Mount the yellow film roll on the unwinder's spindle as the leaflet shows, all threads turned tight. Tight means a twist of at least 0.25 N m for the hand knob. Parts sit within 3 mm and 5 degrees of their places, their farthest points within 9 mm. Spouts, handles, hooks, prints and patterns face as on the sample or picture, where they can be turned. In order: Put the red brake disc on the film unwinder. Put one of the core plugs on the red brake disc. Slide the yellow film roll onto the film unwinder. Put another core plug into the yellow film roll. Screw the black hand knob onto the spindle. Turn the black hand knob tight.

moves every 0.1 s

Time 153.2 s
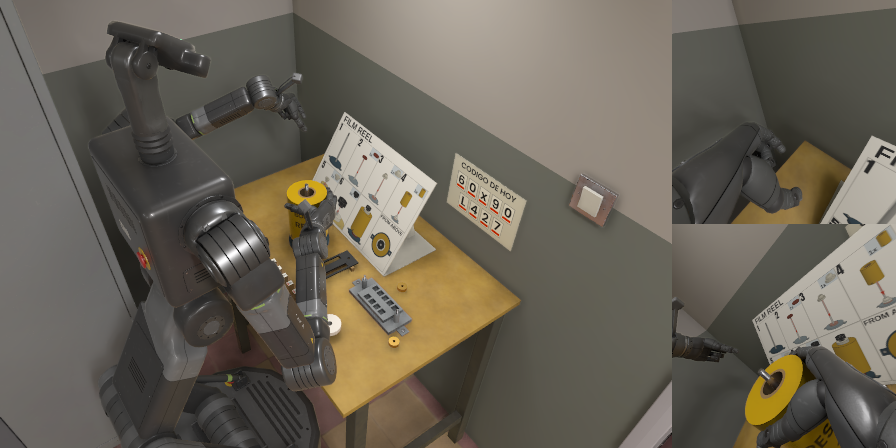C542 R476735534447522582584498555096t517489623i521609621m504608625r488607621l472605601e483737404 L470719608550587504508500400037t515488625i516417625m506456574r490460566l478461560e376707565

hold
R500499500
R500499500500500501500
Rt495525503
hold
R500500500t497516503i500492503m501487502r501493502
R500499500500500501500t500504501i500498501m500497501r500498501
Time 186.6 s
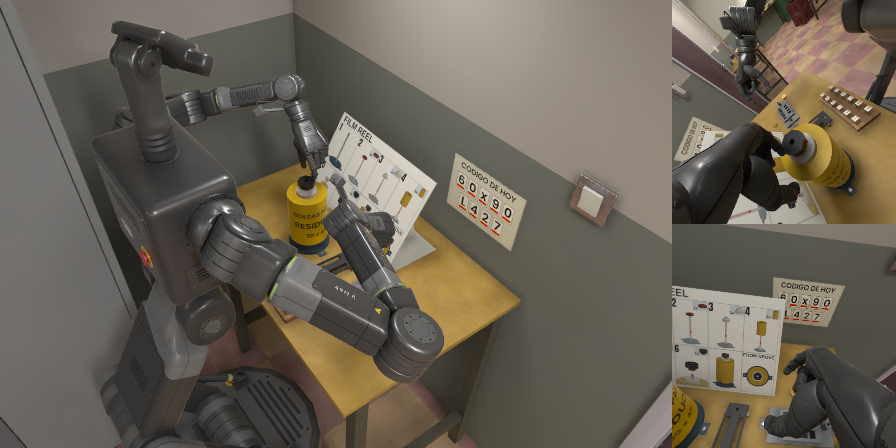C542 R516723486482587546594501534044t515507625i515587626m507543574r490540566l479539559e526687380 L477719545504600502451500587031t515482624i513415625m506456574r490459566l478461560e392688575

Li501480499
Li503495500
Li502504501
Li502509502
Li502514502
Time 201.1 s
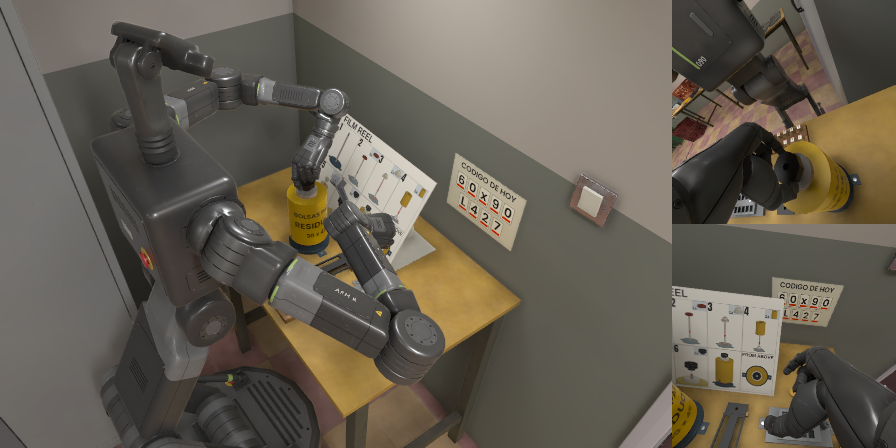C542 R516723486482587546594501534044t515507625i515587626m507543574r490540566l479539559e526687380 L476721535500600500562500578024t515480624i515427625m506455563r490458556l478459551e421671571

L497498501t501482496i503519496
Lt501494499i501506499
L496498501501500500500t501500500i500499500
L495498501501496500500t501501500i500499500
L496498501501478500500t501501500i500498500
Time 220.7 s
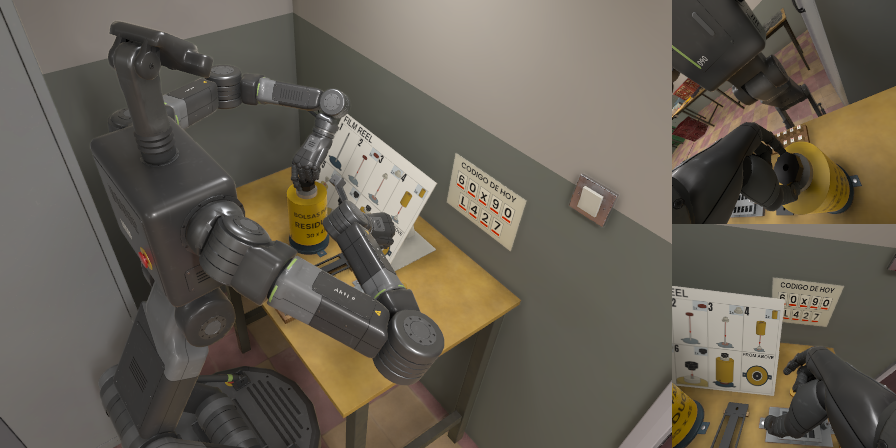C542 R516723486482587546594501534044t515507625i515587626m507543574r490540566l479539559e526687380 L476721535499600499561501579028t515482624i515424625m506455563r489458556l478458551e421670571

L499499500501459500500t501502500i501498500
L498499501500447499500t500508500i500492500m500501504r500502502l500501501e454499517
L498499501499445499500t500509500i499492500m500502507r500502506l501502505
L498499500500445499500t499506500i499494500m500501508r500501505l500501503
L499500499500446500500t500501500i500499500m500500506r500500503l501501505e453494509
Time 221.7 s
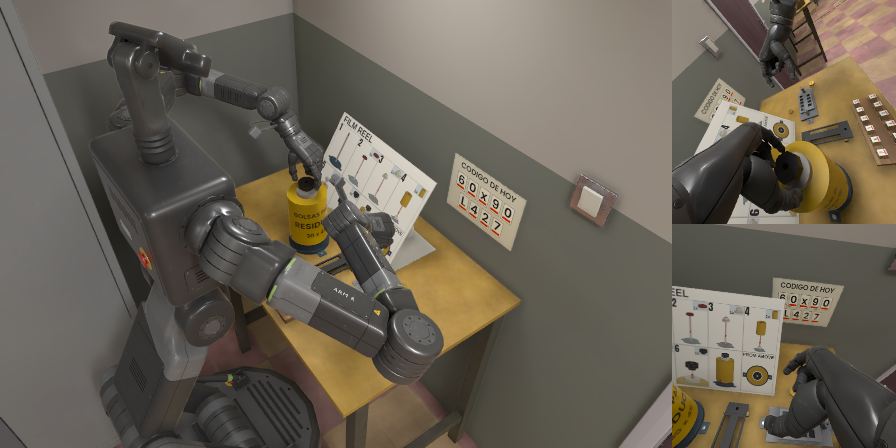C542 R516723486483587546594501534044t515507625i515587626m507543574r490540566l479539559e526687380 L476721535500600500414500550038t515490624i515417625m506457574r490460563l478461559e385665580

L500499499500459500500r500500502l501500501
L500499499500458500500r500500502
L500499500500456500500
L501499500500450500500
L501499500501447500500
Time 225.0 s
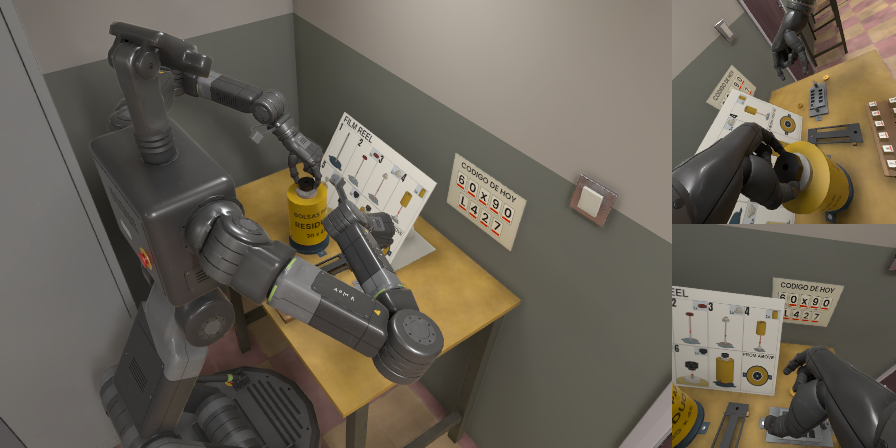C542 R516723486483587546594501534044t515507625i515587626m507543574r490540566l479539559e526687380 L476721535500600500412500548024t516480624i516427625m506455563r490458556l478458551e385666580

L499499500500540500500
L499499499500542500500
L498499499500541500500
L498499499500541500500e529504497
L499499500500541500500
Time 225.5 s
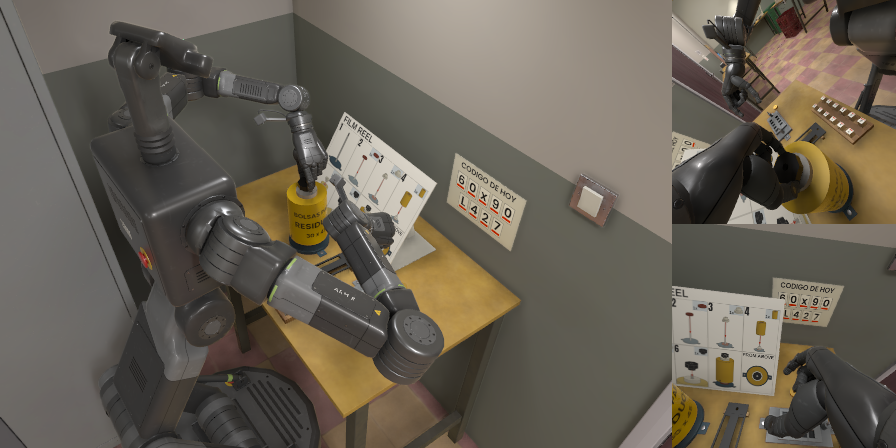C542 R516723486483587546594501534044t515507625i515587626m507543574r490540566l479539559e526687380 L476721535500600500466500594024t516480624i515426625m506455563r490458556l478458551e395668579

L499499500500541500500
L498499500500540500500
L498499500500540500500e535499491
L498498500500540500500
L499498500500541500500
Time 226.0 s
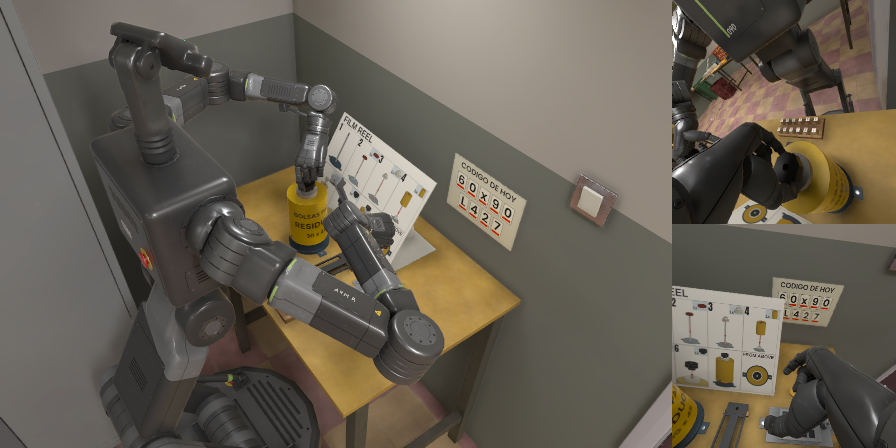C542 R516723486482587546594501534044t515507625i515587626m507543574r490540566l479539559e526687380 L476721535500600499536501593024t516480624i515427625m506455563r490458556l478458551e413669575

L499498500500539500500
L498498500500526500500
hold
L498498500501502500500
hold
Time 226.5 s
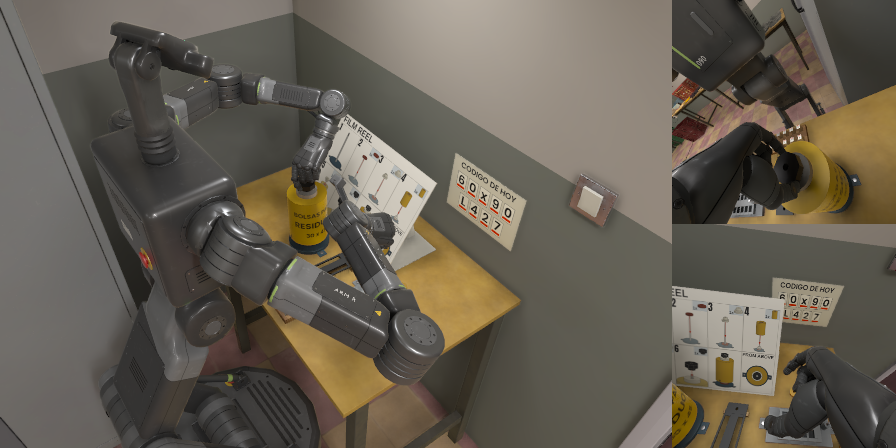C542 R516723486482587546594501534044t515507625i515587626m507543574r490540566l479539559e526687380 L476721535500600500562500578024t516480624i516427625m506455563r490458556l478458551e421670571

L498498500500500500500
Lt500487497i501514497r500499500
Lt500499500i500501500r500499500
Lt500501500i500499500r500501500
L499498500t500501500i500498500r500501500
L499498500500490500500t500501500i500498500e494498503
L499499500500470500500t500502500i500498500
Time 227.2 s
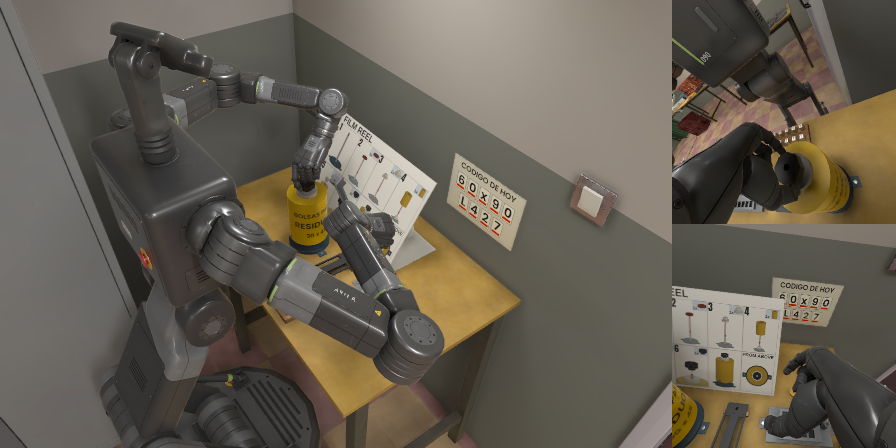C542 R516723486482587546594501534044t515507625i515587626m507543574r490540566l479539559e526687380 L476721535499600500554501584029t515483625i515424625m506455563r490458556l478458551e421669572

L498499501500454500500t500508500i500493500m500501504r500500503l500501501e463499515
L498500501500447500500i500493500m500502507r500501504l501502505
L498499500500445499500t500505500m500502508r500501507l500501504
L499499499500444499500t500501500i500499500m500500506l501502504e451496511
L499499499500446499500m500500504r500500504l501502503
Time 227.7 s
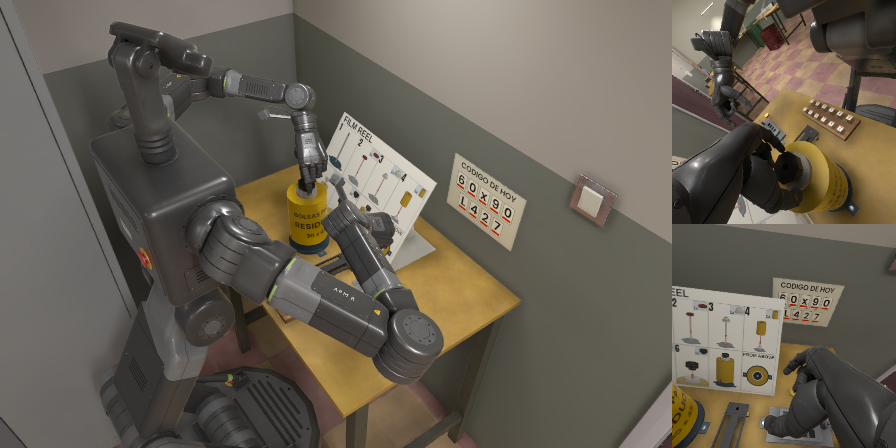C542 R516723486483587546594501534044t515507625i515587626m507543574r490540566l479539559e526687380 L476721535500600500464500593038t515490625i515417625m506457572r490460563l478461556e399669579

L499499499500449499500l501501504
L499499499500452499500m500500502r500500502
L499499499499455499500
L499499499499459500500r500500502
L499499499500459500500
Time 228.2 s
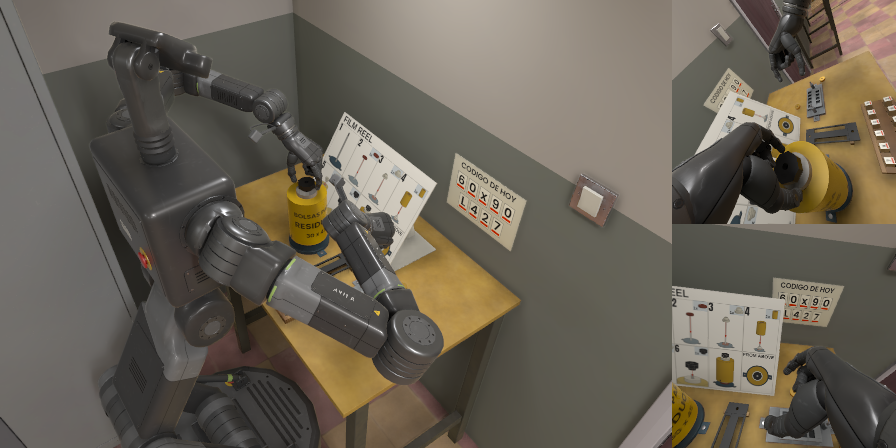C542 R516723486483587546594501534044t515507625i515587626m507543574r490540566l479539559e526687380 L476721535500600500408500539038t515489625i515417625m506457574r491460566l479461559e385665580

L500499499500459500500
L500499500500457500500
L501499500500453500500
L501499500500449499500
L501499500500446500500
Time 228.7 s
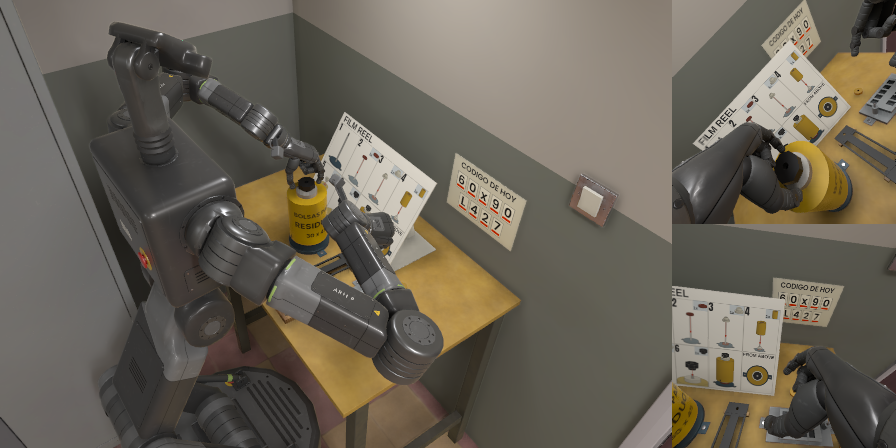C542 R516723486483587546594501534044t515507625i515587626m507543574r490540566l479539559e526687380 L476721535501600499408500460038t515489625i515417625m506457574r491459566l479461559e392669580

L501499500501446500500t500499500i500502500e557510489
L500499499501460500500t500496500i500505500
L500499500501478500500i500505500
L499500500500491501500t500496500i500505500
L498501500t500496500i500505500
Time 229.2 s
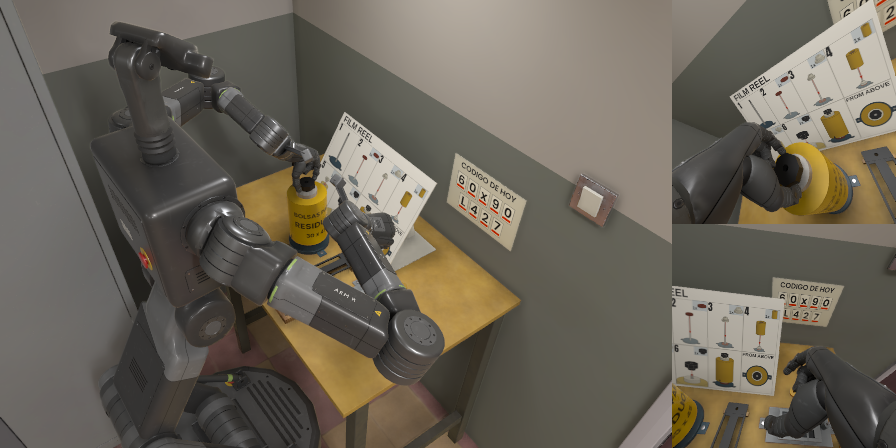C542 R516723486482587546594501534044t515507625i515587626m507543574r490540566l479539559e526687380 L476721535501600500438501422031t515486625i515422625m506457574r491459566l479461559e409673576

Li500505500
Lt500496500i500505500
Lt500496500i500499500
Lt500496500i500499500
Lt500494499i501508499r500500499
Lt501485497i502518497m500500497r499500497l500500498
Lt502477494i503526493
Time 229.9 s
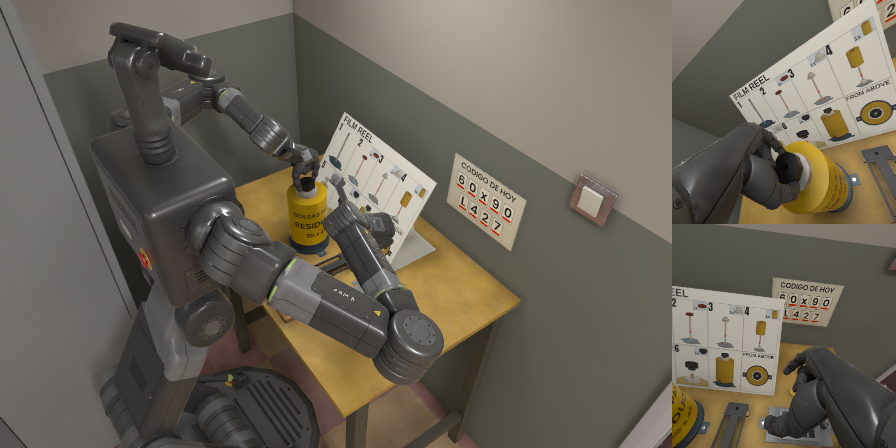C542 R516723486483587546594501534044t515507625i515587626m507543574r490540566l479539559e526687380 L476721535500600500438500421024t515481624i515426625m506457574r490459565l479461559e409673576

Lt502476494m500500497r500500497l501500497
Lt502475494i503525493m500500497r500500497
Li503525493m500500497l501499497
Lm500500497r500500497
L499499500500506500500m500500497l500500498
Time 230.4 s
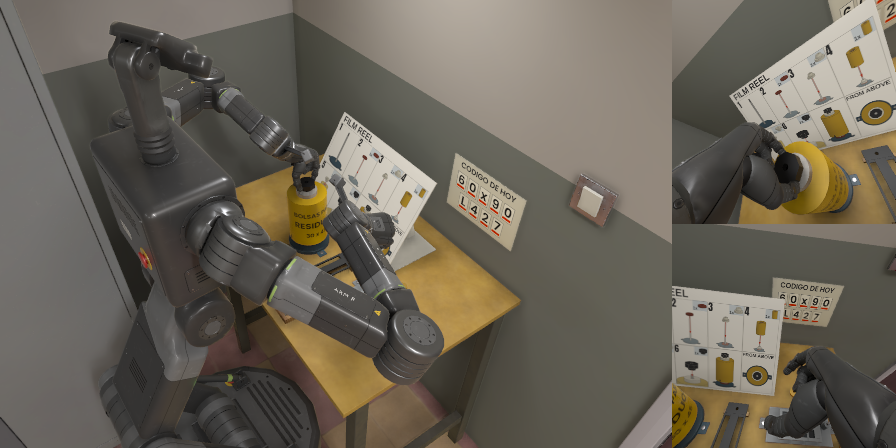C542 R516723486483587546594501534044t515507625i515587626m507543574r490540566l479539559e526687380 L476721535500600500438500422023t515480624i515427625m507457568r490460560l479460555e409673576

L499499500500521500500m500500497r500499497l500500498
L499499500500534500500
L499499500500539499500t501475493m500500497r500499497l500499498e460490508
L499499500500540499500
L499499500500540500500
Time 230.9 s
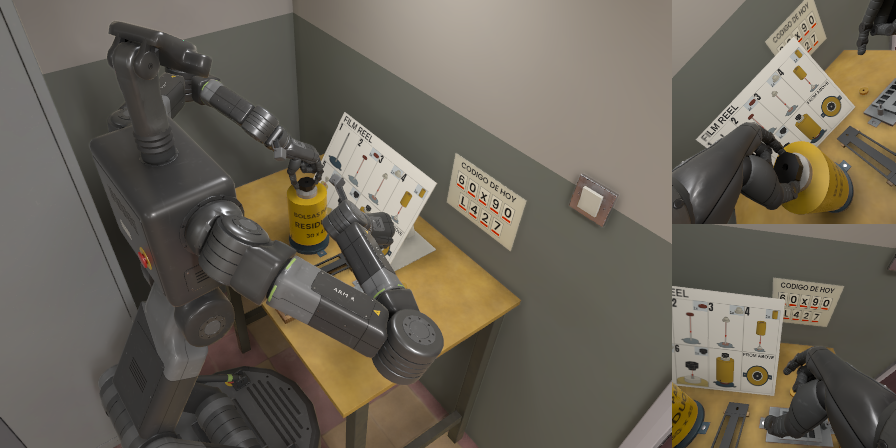C542 R516723486483587546594501534044t515507625i515587626m507543574r490540566l479539559e526687380 L476721535500600500404500471023t516480624i515427625m507456564r490459557l479459552e393669579

L499499500500540500500m500499499r499499499l500499499
L499499500499540500500
L499499500499541500500
L499499500499541499500
L499499500500540499500
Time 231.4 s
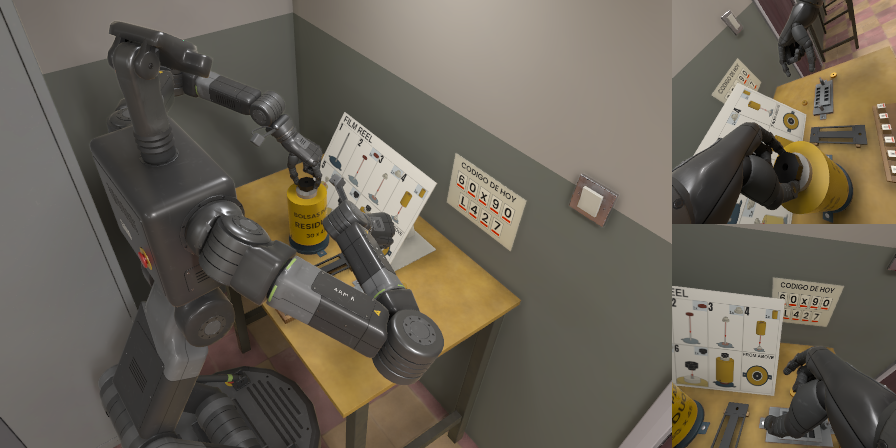C542 R516723486483587546594501534044t515507625i515587626m507543574r490540566l479539559e526687380 L476721535500600500409500541024t516479624i515426625m507456563r490458556l478458551e384665580

L499499500500540500500
L499499500500541500500
L499499500500541500500e522503499
L499499499500541500500t500477494i504526493r500499499
L499499499500541500500
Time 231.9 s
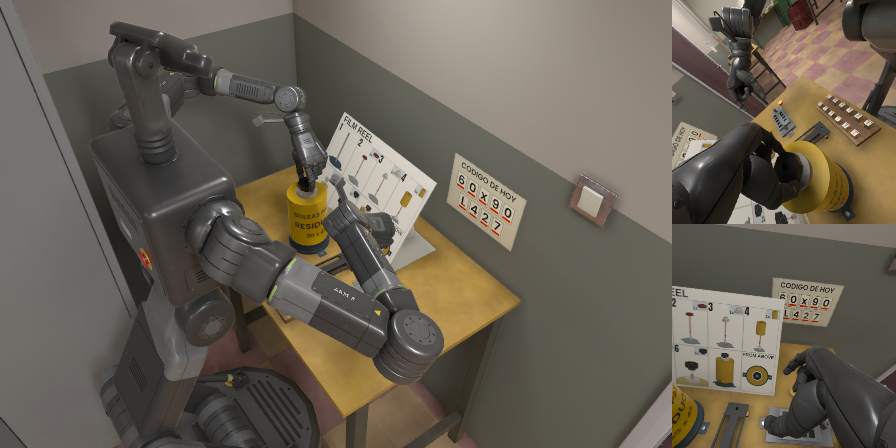C542 R516723486483587546594501534044t515507625i515587626m507543574r490540566l479539559e526687380 L476721535500600500458500591024t517479624i515426625m507456563r490457556l478458551e393667580

L499499499500541500500
L498498499500541500500
L498499499500540500500t497476494e535499492
L498499500500541500500
L498498500501537500500t494476494
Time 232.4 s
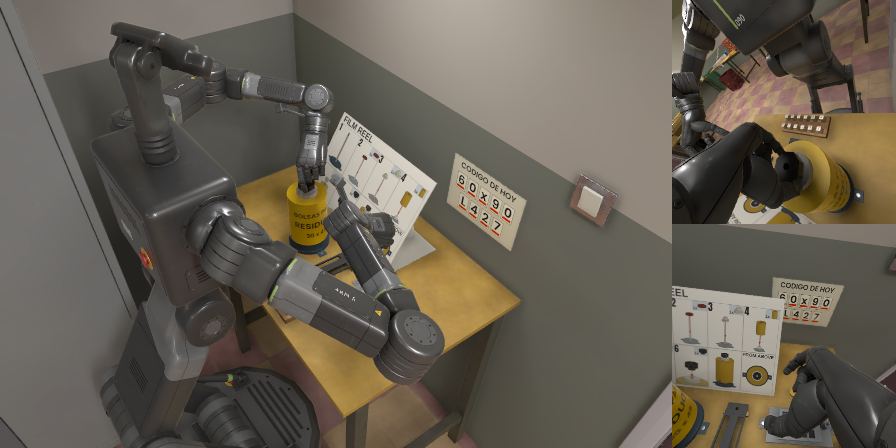C542 R516723486482587546594501534044t515507625i515587626m507543574r490540566l479539559e526687380 L476721535500600499526501597023t522479624i514426625m507456563r490457556l478458551e410669576

L497498500501528500500
L498499500500487500500t490477493i505527492e488500504
hold
hold
hold
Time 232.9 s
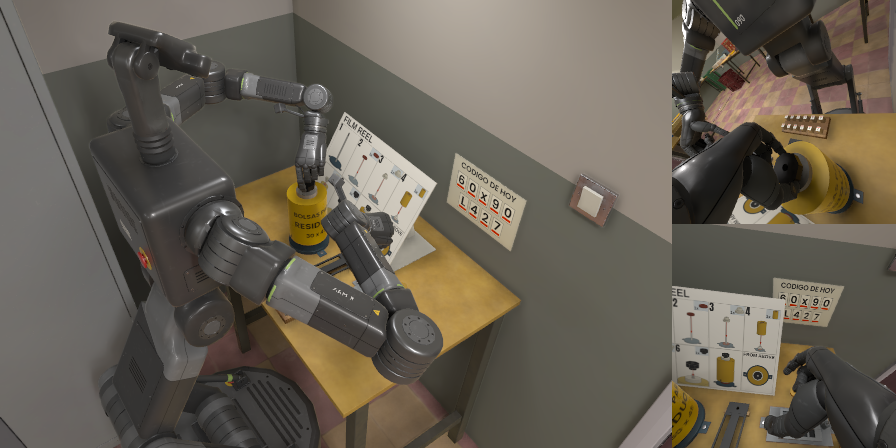C542 R515723486483587546594501534044t515507625i515587626m507543574r490540566l479539559e526687380 L476721535500600499520501598024t516480624i515427625m507456563r490457556l478458551e410669576

hold
Lt498488498i502514498
L500498500t499500500i499500500
Lt500501500i500499500
Lt499502500i500499500
L499498500t499502500i500499500
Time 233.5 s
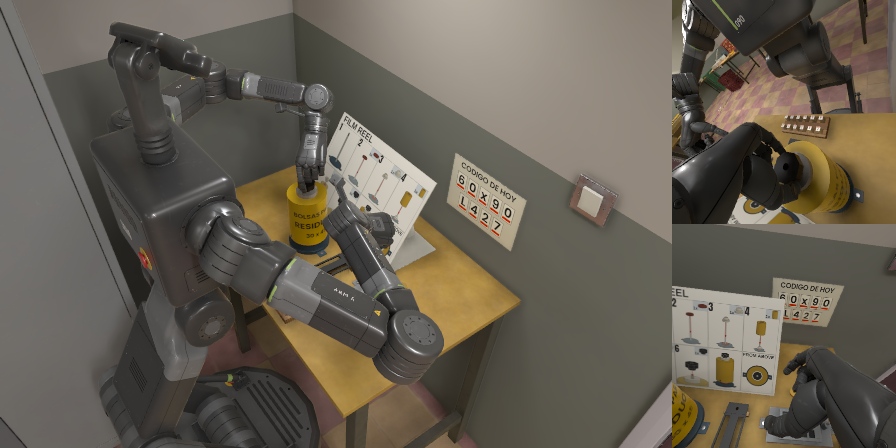C542 R516723486483587546594501534044t515507625i515587626m507543574r490540566l479539559e526687380 L476721535500600499520501598027t516482624i515424626m507456563r490457556l478458551e411669576

Lt499503500i500498500
Lt500507500i500492500m500501504r500501504l500500502
Lt499507500m500500506l500501503
Lt500505500m500500506r500502507l501502506
L499499499i500499500m500500506l501502505
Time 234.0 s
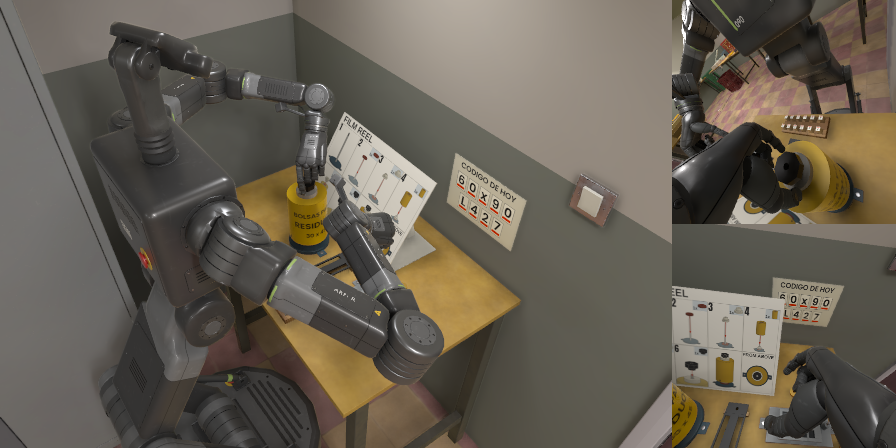C542 R516723486482587546594501534044t515507625i515587626m507543574r490540566l479539559e526687380 L476721535500600499521501598038t515489624i515416626m507456568r490459560l478460554e411669576

Lt500501500m500501505r500500504l500500503
Lr500500502l500500502
L498499499m500500502r500500502l500500502
hold
hold
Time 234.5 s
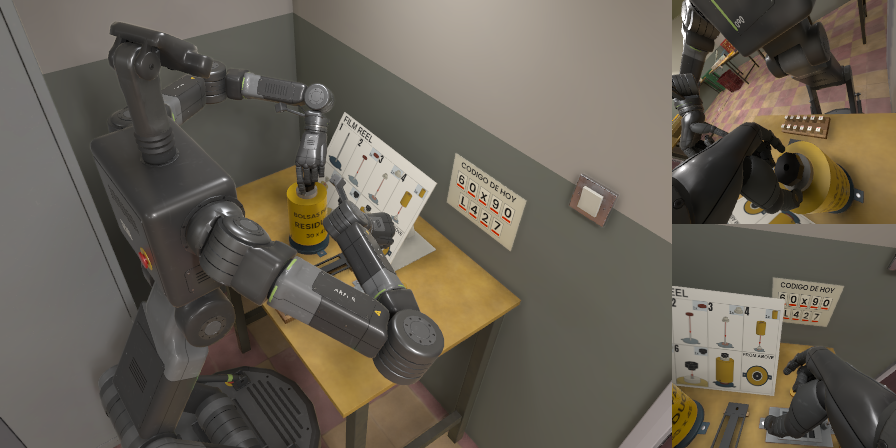C542 R516723486482587546594501534044t515507625i515587626m507543574r490540566l479539559e526687380 L476721535500600499521501598039t515490624i515416626m507457574r490459566l478461559e411669576

Lr500500501
hold
L499499499500499500500t500495500i500503500
L499499499501496500500
L498500500501495500500
L498500500t500496500i500504500
Li500505500
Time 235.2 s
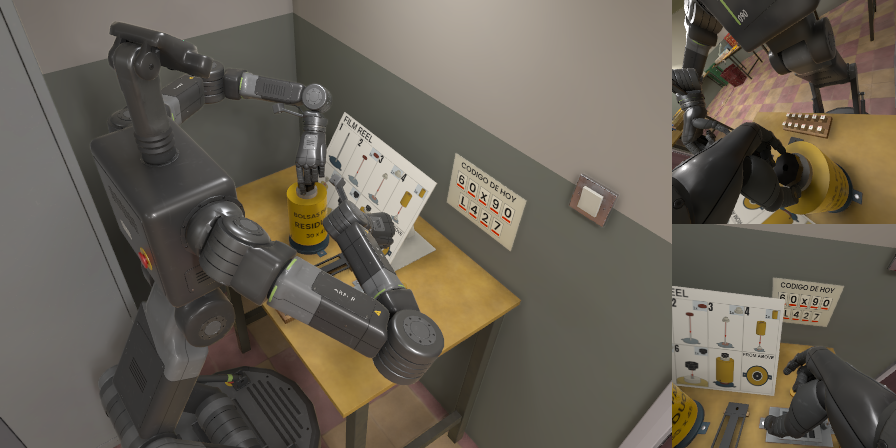C542 R516723486483587546594501534044t515507625i515587626m507543574r490540566l479539559e526687380 L476721535500600500516500599031t515485625i515421626m507457574r490459566l478461559e409669576

Lt500497500i500506500
Lt500496500i500506500
Lt500496500i500507500
Lt500500499i500502499
Lt500492499i501511498m500500499r500500499
L499500500t501482496i502519495m500500497r500500497l501500498
Lt502475494i503526492
Lm500500497r500500497l501499497
Lt502476494i504526493m500500497r500500497
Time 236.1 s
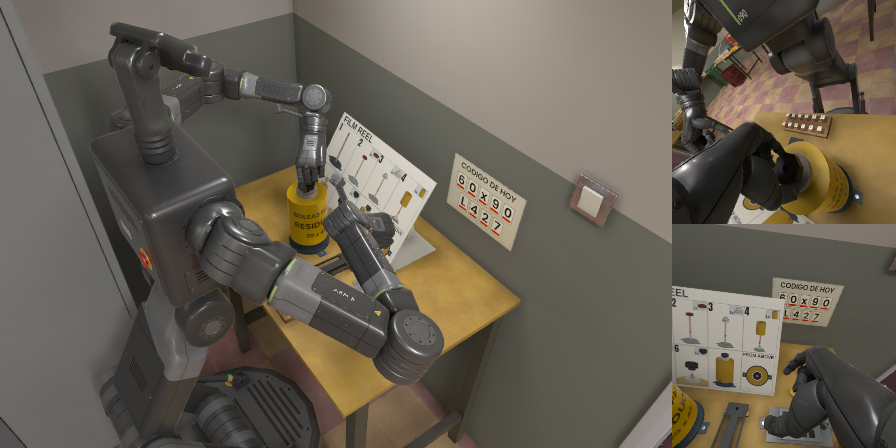C542 R516723486483587546594501534044t515507625i515587626m507543574r490540566l479539559e526687380 L476722535500600500516500599024t515481624i514428625m507456571r490459563l479460557e409669576

Lm500500497l501500498
Lm500500497r500500497l500500498
L499499500
Lm500500497r500499497l500500498
L499499501
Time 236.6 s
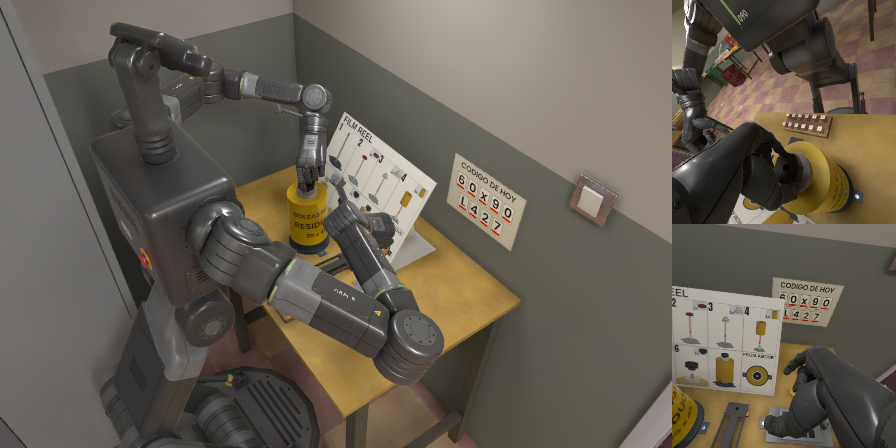C542 R516723486482587546594501534044t515507625i515587626m507543574r490540566l479539559e526687380 L476721535500600500516500599024t515480624i515427626m507456566r490459559l479460554e410669576

Lm500500497r500499497l500499498
hold
hold
L499499501500513500500i503526492m500499499r500499499l500499499
L499499501500524500500
L499499500500520500500
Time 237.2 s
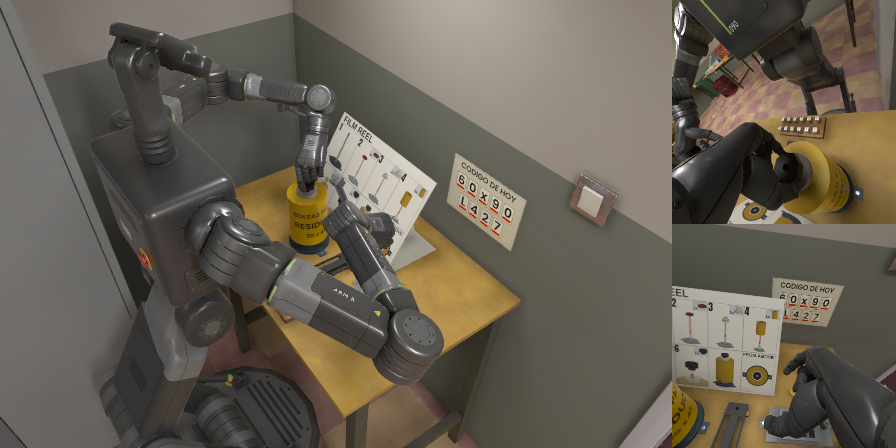C542 R516723486483587546594501533044t515507625i515587626m507543574r490540566l479539559e526687380 L476721535500600499531500595024t519480624i514427625m507456563r490458556l478458551e414669575

L498499501500509500500t497477494
L497499501t493477494
hold
hold
Lt496488498i502514497
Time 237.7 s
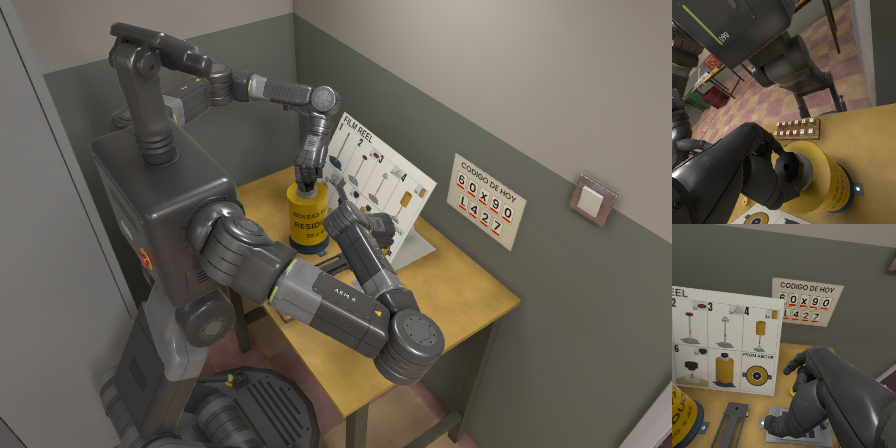C542 R516723486482587546594501534044t515507625i515587626m507543574r490540566l479539559e526687380 L476721535500600499537501593024t520480624i514427625m507455563r490458556l478458551e415670574

L498498501t501500500i500501500
Lt501501500i500499500
Lt501502500i500499500
L498498500t500502500i500499500
Lt500503500i500499500
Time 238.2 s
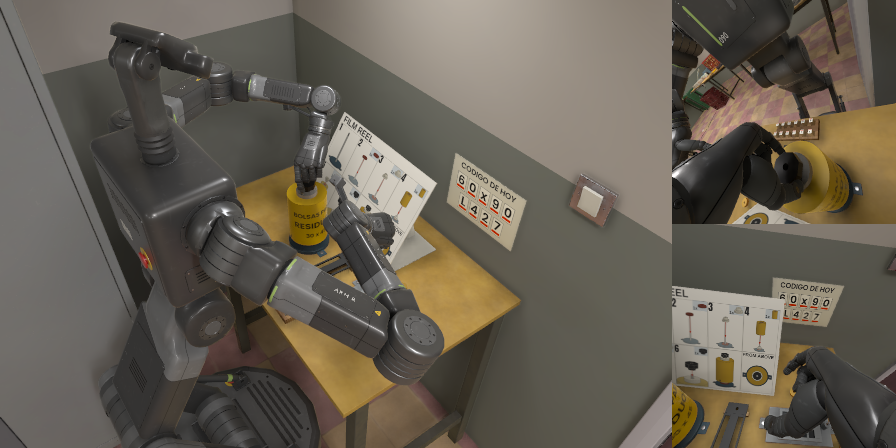C542 R516723486482587546594501534044t515507625i515587626m507543574r490540566l479539559e526687380 L476721535500600499538501592027t521481624i513424626m507455563r490458556l478458551e415669574

Lt498508500i501492499m500501504r500500503l501502502
Lt496507500i502491499m500500506r500501504l500501503
Lt495505500i501494500m500500506r500503504l501502505
Lt496502500m500500506r500501505l500501504
L498496500t498503500i500499500m500501505e499493501
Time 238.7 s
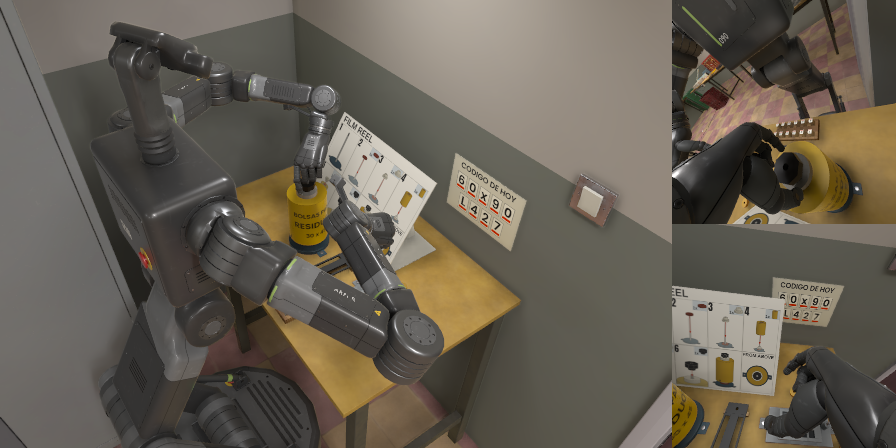C542 R516723486482587546594501534044t515507625i515587626m507543574r490540566l479539559e526687380 L476721535500600499538501592039t516489624i515415625m507456570r490460561l479460556e415669574

L498487500t499508500i500494500r500500504l500500502e500490501
L495477502t499510500i500491500m500500502
L489465507i500493500r500500502l500500502
L481462513501497501500
L474467518501491503500r500500501
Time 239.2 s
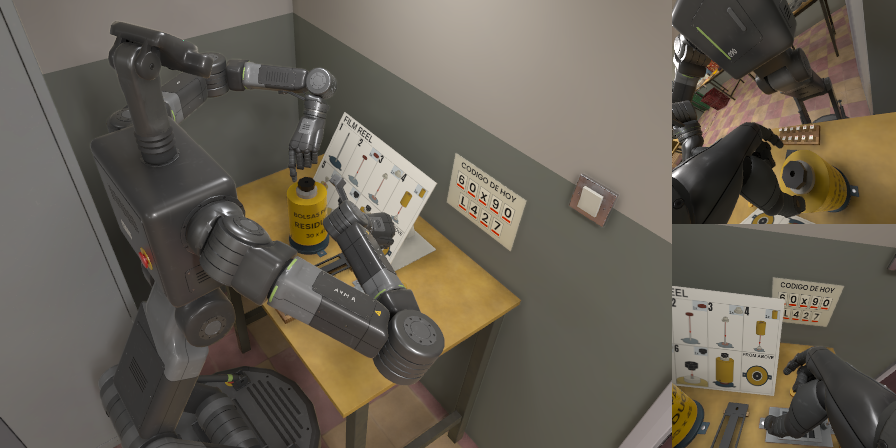C542 R516723486482587546594501534044t515507625i515587626m507543574r490540566l479539559e526687380 L472708538500600500537500593053t515499624i515407625m507456574r490460565l478460559e411663576

L470479521501486506500l501500501
L469488522501483508500e465491508
L471494521501482508500
L472498520501481508500
L473500520501482507500
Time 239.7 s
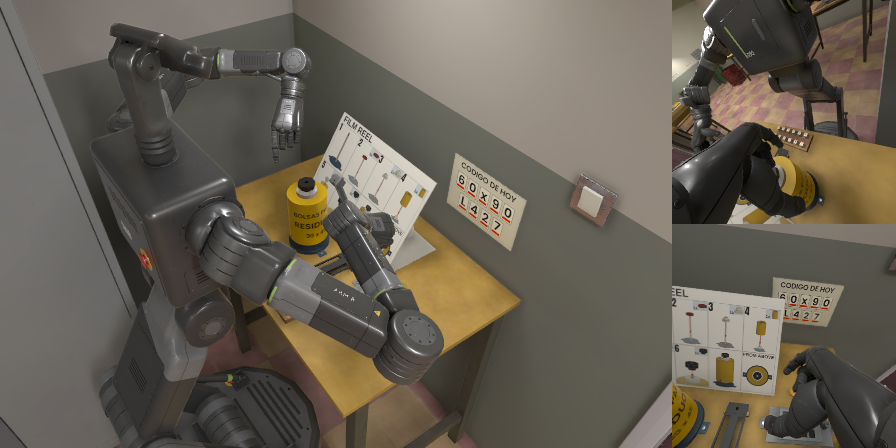C542 R516723486482587546594501534044t515507625i515587626m507543574r490540566l479539559e526687380 L458703548489599500512501599053t515500624i515407625m507456574r490460566l479460560e393660580

L473503519501484507500
L475505517501487506500
L481504512501491504500
L488503508501495502500
L494501504
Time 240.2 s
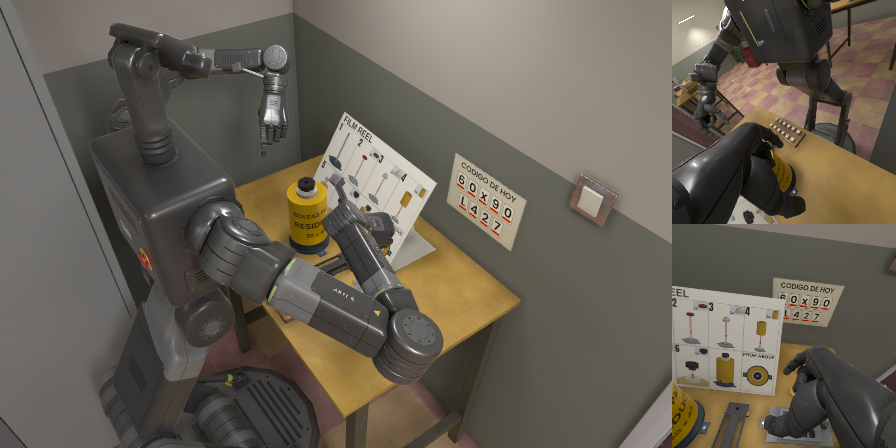C542 R516723486483587546594501534044t515507625i515587626m507543574r490540566l479539559e526687380 L446705557480598498488500599053t515500624i515407625m507456574r490460566l479460560e381661580

L498500501500499501500
hold
L500499499500500500500
hold
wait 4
L500499498
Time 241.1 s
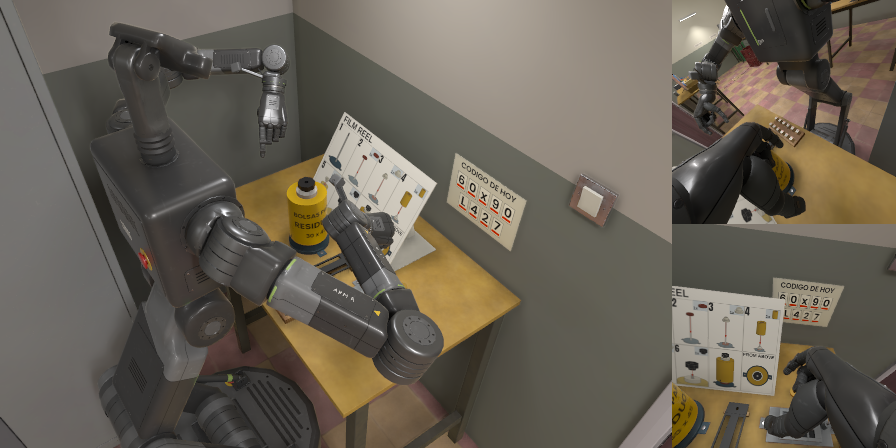C542 R516723486483587546594501534044t515507625i515587626m507543574r490540566l479539559e526687380 L446705557479598498487500599053t515500624i515407625m507456574r490460566l479460560e380661580

hold
hold
hold
hold
hold
